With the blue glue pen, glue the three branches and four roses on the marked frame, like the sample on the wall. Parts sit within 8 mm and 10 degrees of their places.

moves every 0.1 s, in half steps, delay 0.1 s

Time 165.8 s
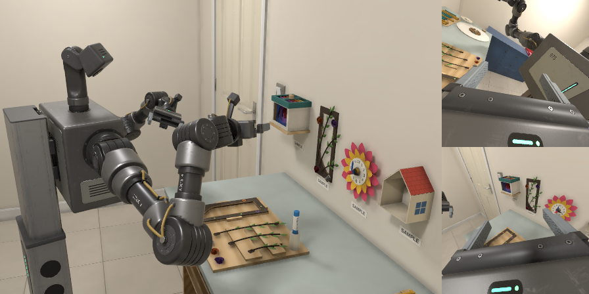C520 R520587534543519588590485460110e479623438 L448612616507512401407464490110e392639704

hold
R500496500 L500496500
R500488500e500488500 L500488500e500488500
R500476500e500476500 L500476500e498474500
R498464500e500464500 L498464500e498464500
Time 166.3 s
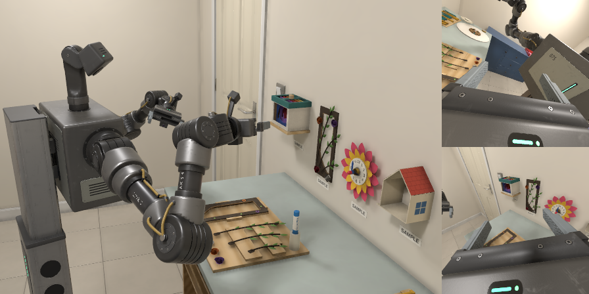C520 R520585534543519588590485460110e479622438 L448610616506512401407464490110e392638704

R498454500e500454500 L498454500e502458500
R500446500e502446498 L498446500e504452499
R500452500e502452500 L500450500e502454502
R500460500e500462500 L500460500e500460500
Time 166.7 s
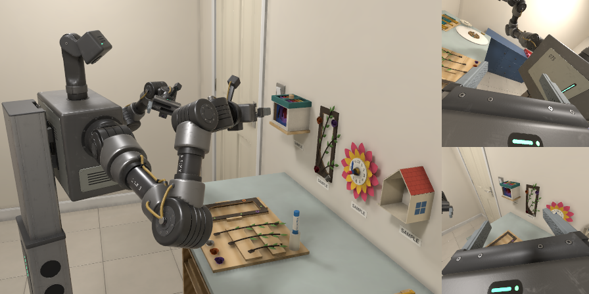C520 R520574534543519588590485460110e479612438 L448599616506512401407464490110e392629704

R500460500e500460500 L500460500e500460500
R500460500e500460500 L500460500e500460500
R498460500e500462500 L500462500e500462500
R498462500e500464500 L500464500e498462500
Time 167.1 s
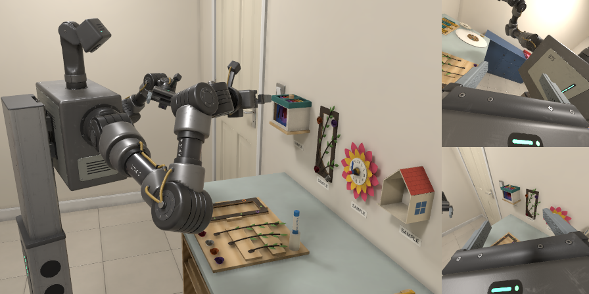C520 R520567534543519588590485460110e479603438 L448591616506512401407464490110e393620704

R500462500e500462500 L500462500e500462500
R500464500e500464500 L498464500e500464500
R500464500e500464500 L500464500e500464500
R500464500e500464500 L500464500e500464500
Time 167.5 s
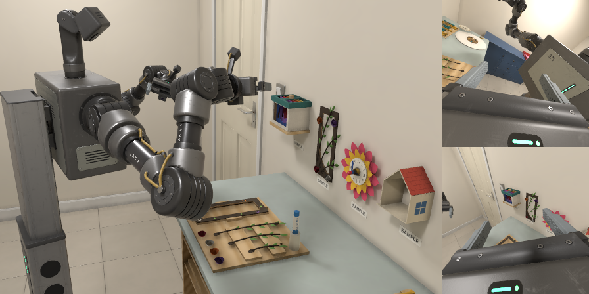C520 R520557534543519588590485460110e479595438 L448582616506512401407464490110e393611704

R500464500e500466500 L500464500e500464500
R500464500e500466500 L498464500e500464500
R500464500e500464500 L498464500e500464500
R500466500e500466500 L500466500e500464500
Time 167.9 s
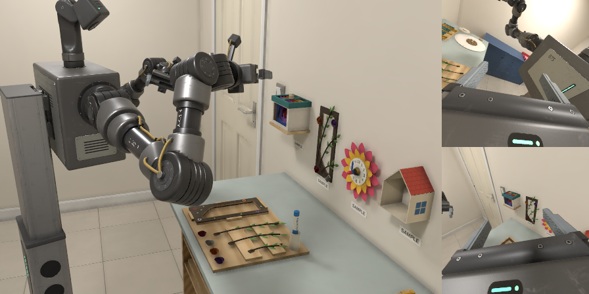C520 R520549534543519588590485460110e479587438 L448574616506512401407464490110e393603704

R498472500e498474500 L500472500e498468498
R498484500e498484502 L500484500e496478499
hold
hold
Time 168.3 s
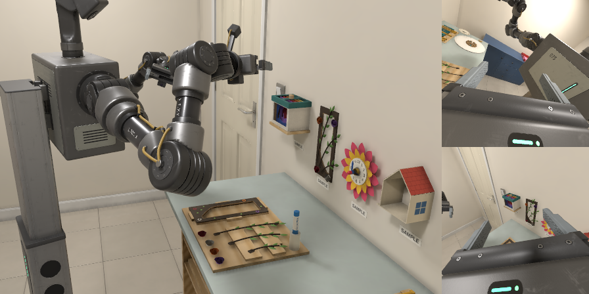C520 R520544534543519588590485460110e479581438 L448569616506512401407464490110e392597704

hold
hold
R500498500
B500500498
B499500492
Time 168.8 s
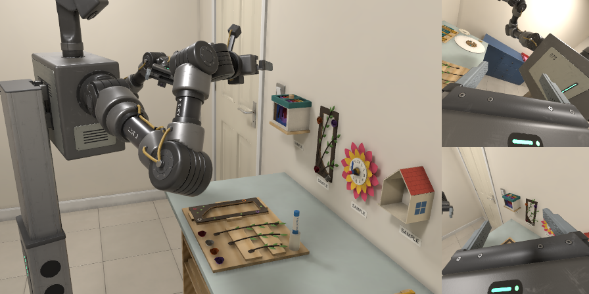C520 R520545534543519588590485460110e479581438 L448570616506512401407464490110e392597704

B497500481
B495500470
R497498494 B494500461
R497498493 L499498494 B493500452
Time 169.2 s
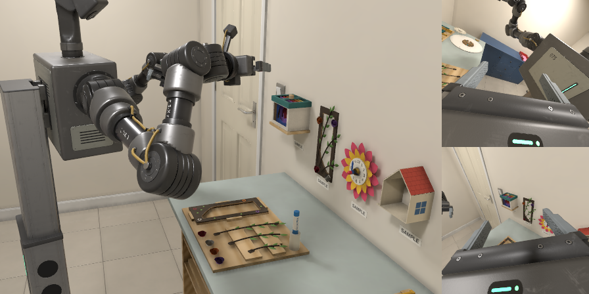C520 R518545526547519586588485455110e471581432 L450570612501512401407464495110e398597703

B492500445
B490501438
B489501431
B489501427
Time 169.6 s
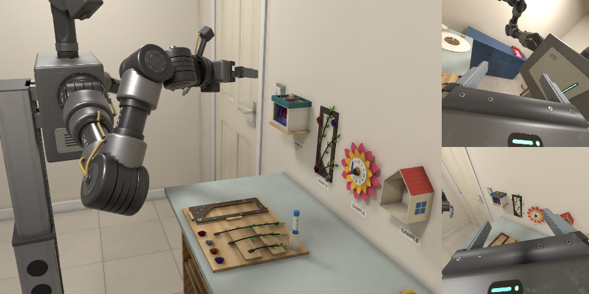C520 R507544501561519577579485441110e446581417 L454570597485512402407464510110e418597695

R495500497 B489501425
R498500498 B488501423
B488501422
B488501422
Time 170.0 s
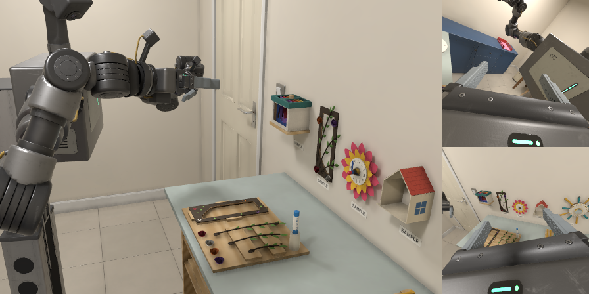C520 R485545470577519561564485424110e406581402 L456569575463512408412464531110e444597679

B488501424
B489501428
B490501434
B491501439
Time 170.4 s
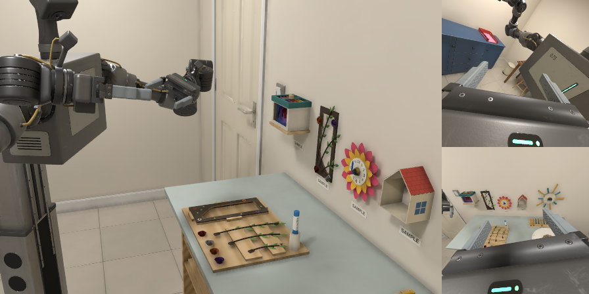C520 R460544447588519544547485413110e364581397 L453569556444512418420464549110e465597658

B492501446
B493501455
R502500502 B494501463
B496500472
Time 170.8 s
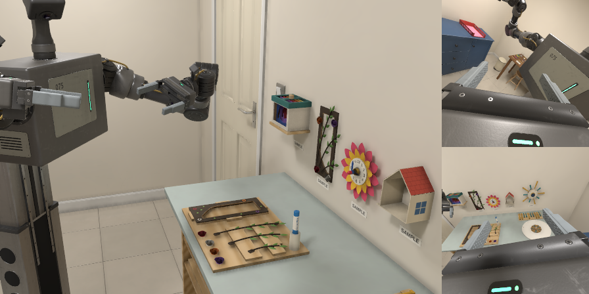C520 R432544431595519526529485405110e334581399 L447569539429512430431464563110e477597639

R502500502 B498500483
R507500503 L503500504
hold
hold
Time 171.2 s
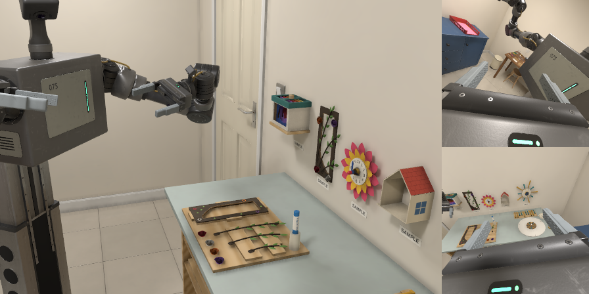C520 R424544427596519520523485404110e323581401 L444569534426512434435464567110e481597633

hold
hold
hold
hold
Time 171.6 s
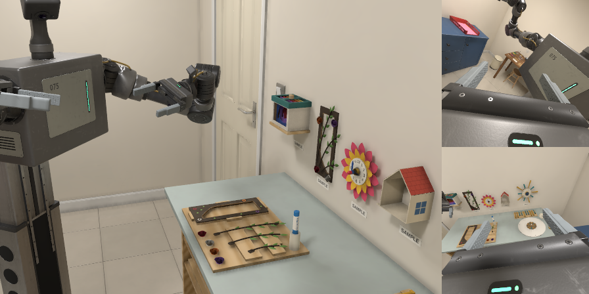C520 R424544427596519520523485404110e324581401 L445569535426512434435464567110e481597633

hold
L519518503504492499460
L537538503510482498460
L554554506513476495460
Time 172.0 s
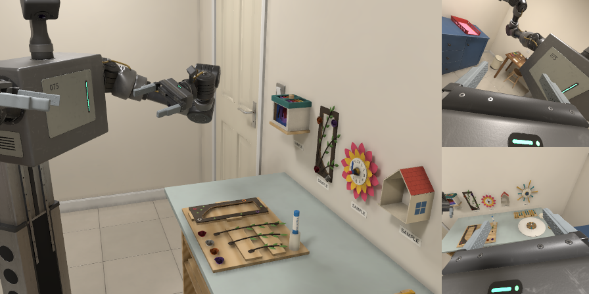C520 R424545427596519520523485404110e324581401 L446571535427513433433463565110e480597634

L564564506515470495460
L571568507517468495464
L571570507517468495500
L571570507517468495500
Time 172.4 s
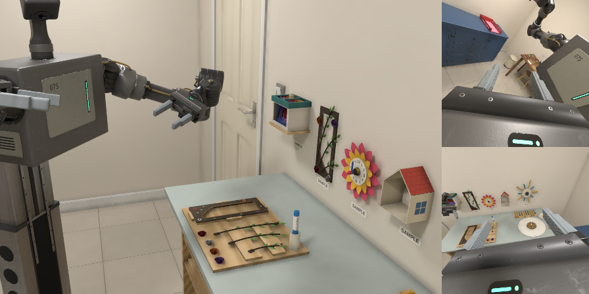C520 R424544427596519520523485404110e324581401 L460584536443523421421459545057e477597644

L571570507518468497500
L569568508518468497500
L571570509519468494500
L571568509517468495500
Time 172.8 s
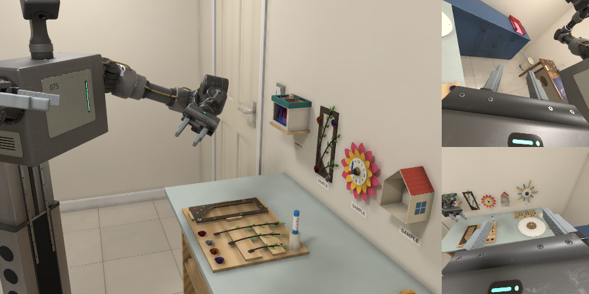C520 R424544427596519520523485404110e324581401 L475600538464535414412457519050e474598650

L571570511517466495500
L571570511517468495500
L571568511517468495500
L569568511517468495500
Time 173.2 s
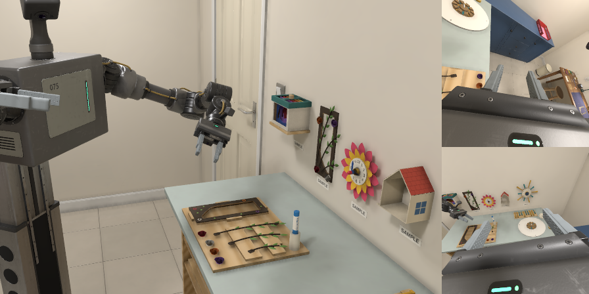C520 R424544427596519520523485404110e324581401 L491615540486548413409460492050e472600652

L569568511517468495500
L570568513519466494500
L570568513519466494500
L570566513517468495500
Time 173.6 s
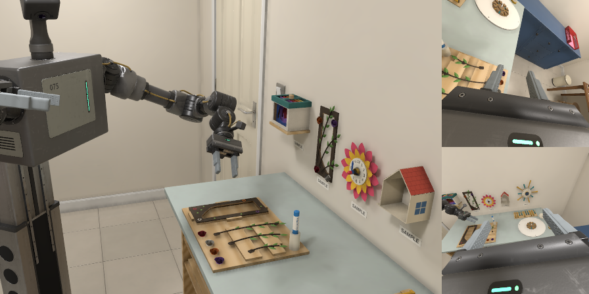C520 R424544427596519520523485404110e324581401 L506630543509559420413466465050e472602651

L572568513517468495500
L570568513517468495500
L570566515517468495500
L569564511517468495500
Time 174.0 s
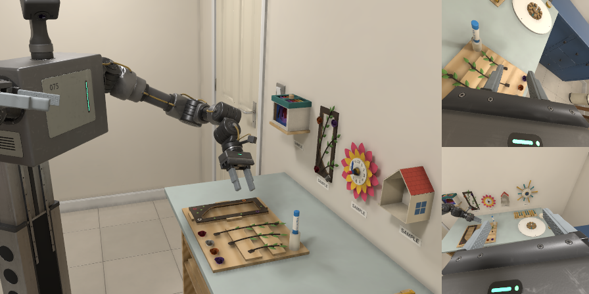C520 R424544427596519520523485404110e323581401 L520643546526568431421474444050e472606646

L569558508517466495500
L569550501517466495500
L570542495517468495500
L571532487517468495500
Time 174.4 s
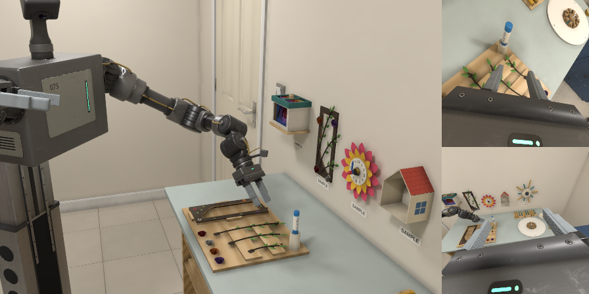C520 R424544427596519520523485404110e324581401 L537658549545575452439486422050e474609637

L570524481515470495500
L555516480513476495500
L536508485509482496500
L517500493
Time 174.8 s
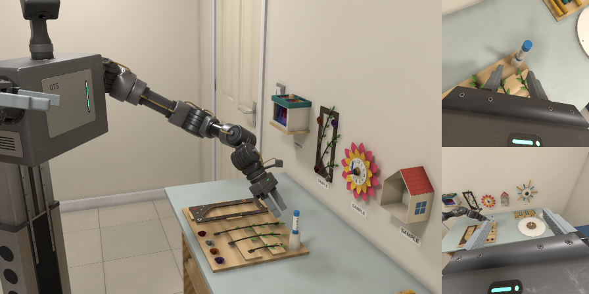C520 R424545427596519520523485404110e323581401 L551665546555578472457498410050e478608620

hold
hold
L500500498
L503502495
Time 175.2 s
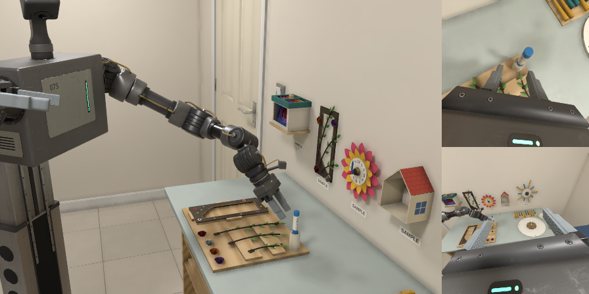C520 R424544427596519520523485404110e324581401 L553665545557578475460500408050e478607617

L514508487
L528516476
L537522471
L540524466
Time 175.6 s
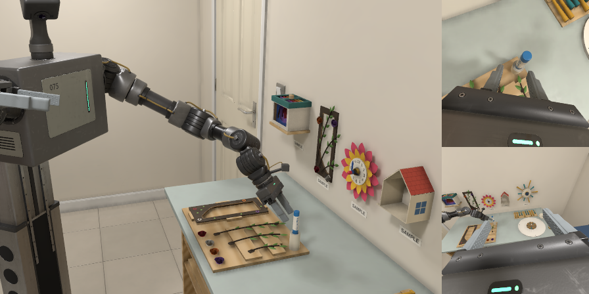C520 R424544427596519520523485404110e324581401 L557667542557578475460500408050e479606612

L537522469
L526516477
L514506489500498498500
L504502497
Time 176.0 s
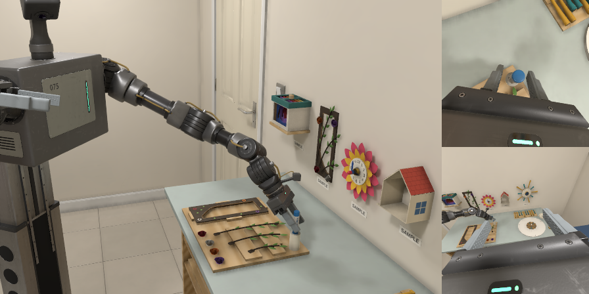C520 R424545427596519520523485404110e323581401 L564671536557578475460500408050e479603596

hold
hold
L500500500500500500463
hold
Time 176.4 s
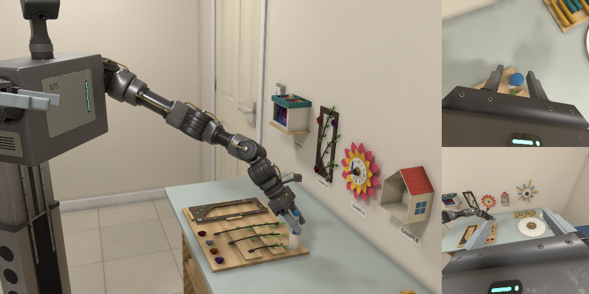C520 R424544428596519520523485404110e324581401 L565672536558578475461500408050e479603595

L500500500
hold
hold
hold
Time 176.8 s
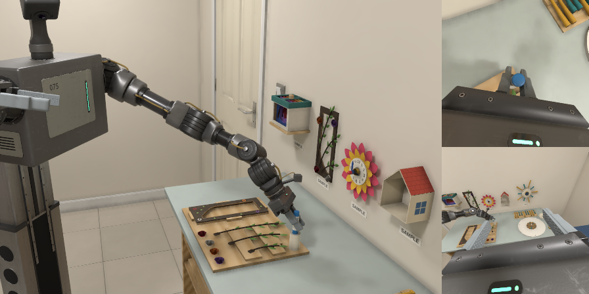C520 R424545427596519520523485404110e324581401 L565672536558578475461500408018e479603595

L500496500
L500476500500500500493
L500452500500500500504
L498434502
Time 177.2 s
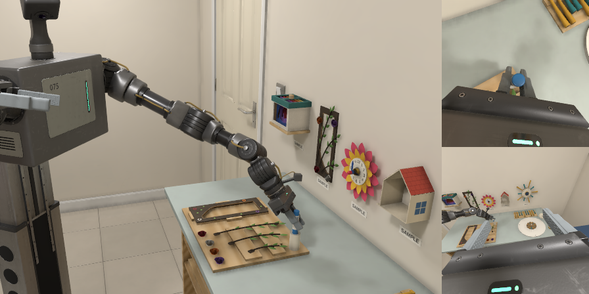C520 R424545427596519520523485404110e324581401 L565670536558578475461500408017e479602596

L493432505
L470450522
L446470539
L427488556500498500500e485540592
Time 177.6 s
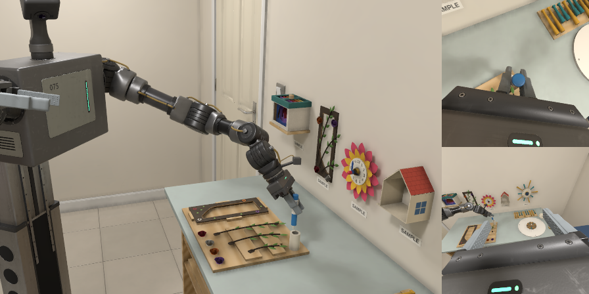C520 R424545427596519520523485404110e323581401 L562657537558578476461500408017e482599605

L418498562e476544588
L414508565500496502500
L412512563500494502500
L412514563500494502500
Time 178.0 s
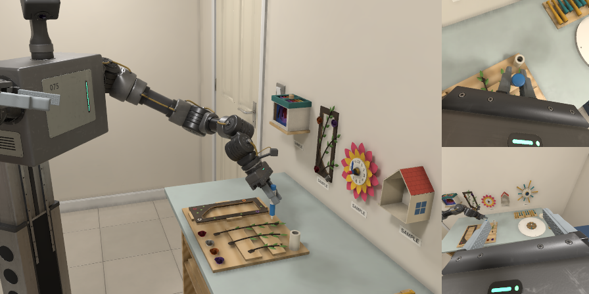C520 R424544428596519520523485404110e324581401 L545655550559578477463500407017e477608625

L412514563500496502500
L412514563500496502500
L412514565500494502500
L414514565500494502500e474504556
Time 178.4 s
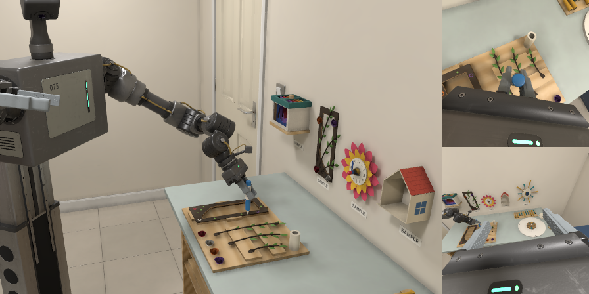C520 R424545427596519520523485404110e324581401 L528657562559578478465500406017e470614640

L414516563500494502500e487480559
L417522558e495460558
L426526552500496502500e491470552
L445530541e479492542
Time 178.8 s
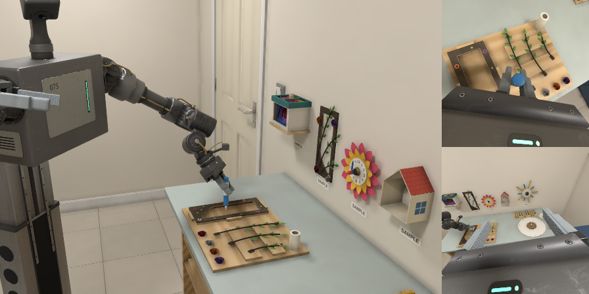C520 R424544427596519520523485404110e324581401 L507660577560578481469500405017e466610653

L462530527e472506536
L482518514
L494506503
hold
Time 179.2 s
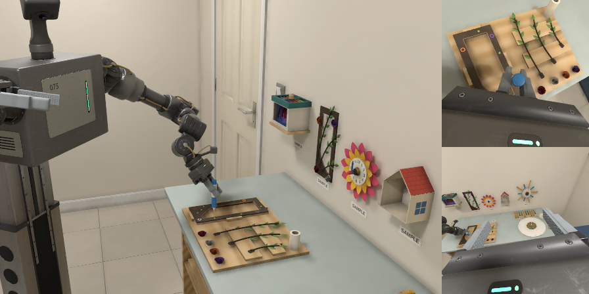C520 R424544428596519520523485404110e324581401 L498666583560578481471500404017e461610660

hold
L503512495
L504524491
L502528491
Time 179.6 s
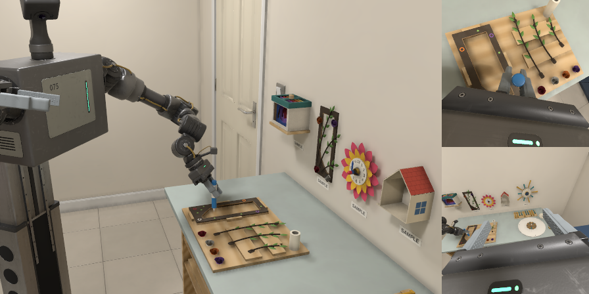C520 R424545427596519520523485404110e324581401 L499667582560578482471500404017e461611661

L501524496
L500514500
L496502501
L490486500
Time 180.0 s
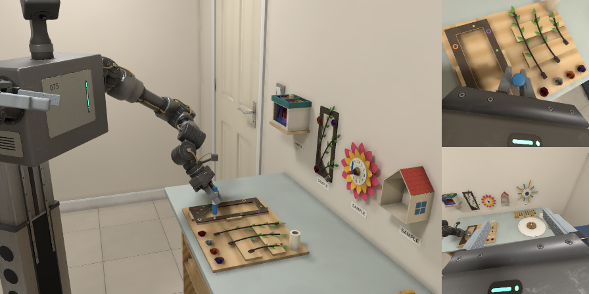C520 R424544427596519520523485404110e324581401 L499672581560578482471500404017e458613662

L483476497
L468480494
L456490492e530500452
L460498491e541490448
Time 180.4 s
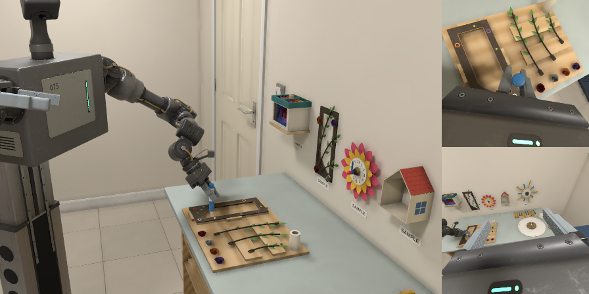C520 R424544427596519520523485404110e323581401 L495668581560578481470499404017e460613659

L473502495e542478453
L473506487500500502500e559458444
L473508489e576428429
L487510505502500500500e564418441
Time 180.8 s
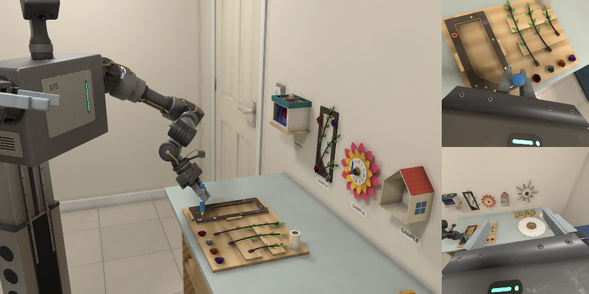C520 R424544427596519520523485404110e324581401 L487668578560578480470499405017e470608649

L498518511e523450494
L499520506e493486528
L499512504e486500525
L497498505e497496505
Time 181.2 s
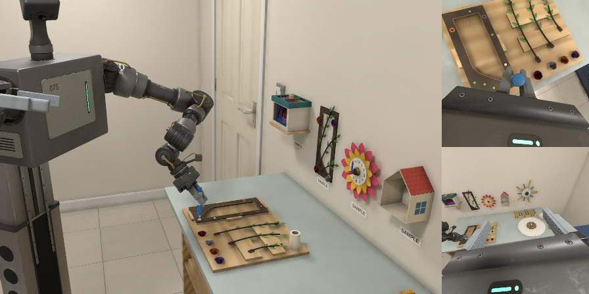C520 R424545427596519520523485404110e324581401 L485672579560578482471500404017e477598645

L498484509500500500500e513482481
L497478517e514474487
L495488529e489488539
L491500540e453508596
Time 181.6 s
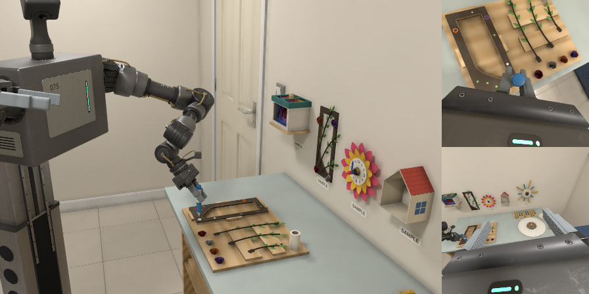C520 R424544427596519520523485404110e324581401 L485669581560578481470500404017e478595644

L488500547e424516628
L488496545e408516629
L495502525e410526598
L501510506e431534556
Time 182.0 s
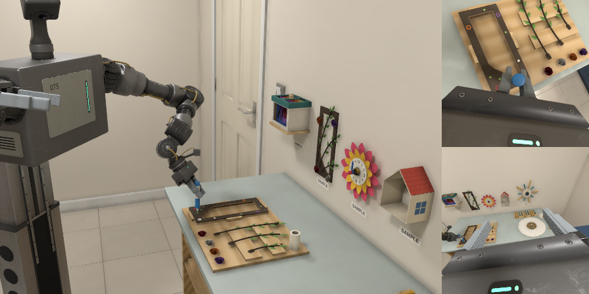C520 R424544428596519520523485404110e324581401 L483670591559578482471500404017e464597667

L506508497e462524525
L506500497
L501488506
L495480517
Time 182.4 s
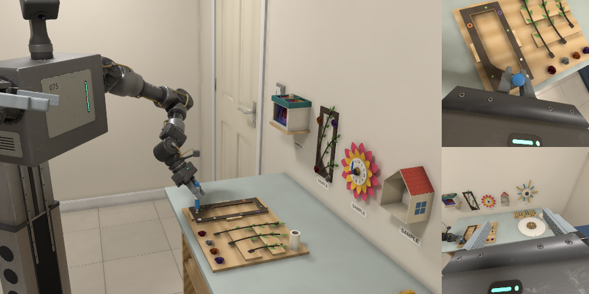C520 R424545427596519520523485404110e323581401 L483672591560578482471500404017e455602674

L485484531e473486531
L481494542e440502550
L488506533e440518540
L499518514e460526516
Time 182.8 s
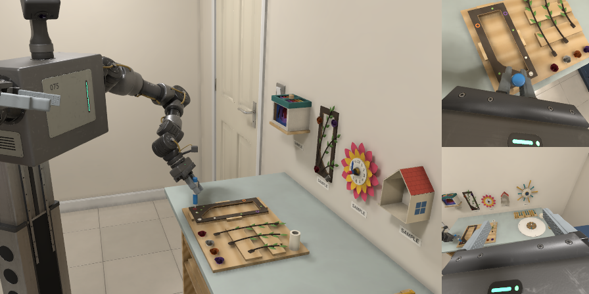C520 R425545427596519520523485404110e324581401 L480669598559578482471500404017e449600681

L505516503
hold
L505492495
L511480494
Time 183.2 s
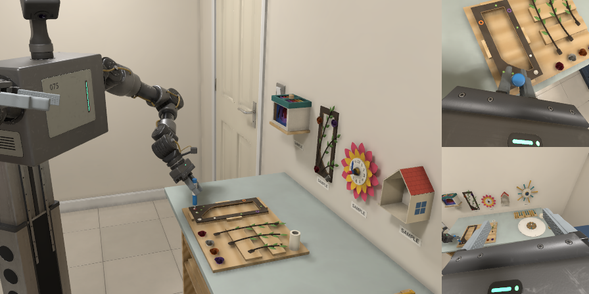C520 R424544427596519520523485404110e323581401 L480672599560578482471500404017e444603683

L523482494
L531494494
L524512496
L510524498
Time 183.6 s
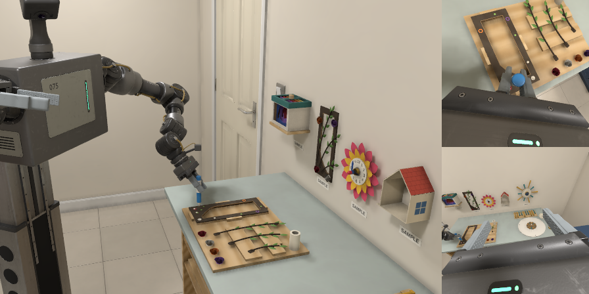C520 R424544427596519520523485404110e323581401 L485668598560578481471500404017e451597680

L500518500
L498504502
L501490508
L505478513
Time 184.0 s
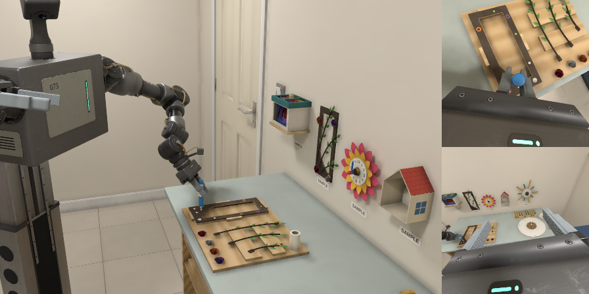C520 R424544428596519520523485404110e324581401 L486672598560578482471500404017e451599680

L509480525
L511492535
L507510529
L503522514
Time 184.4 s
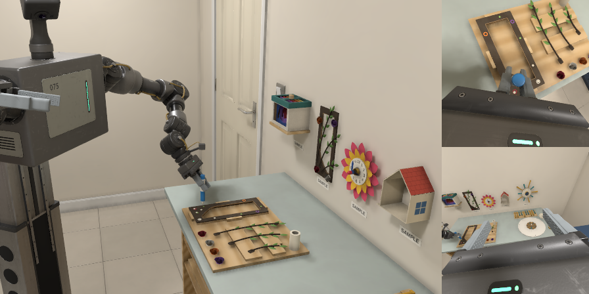C520 R424545427596519520523485404110e324581401 L488669603560578482471500404017e449594683

L500516502
L502506498
hold
hold
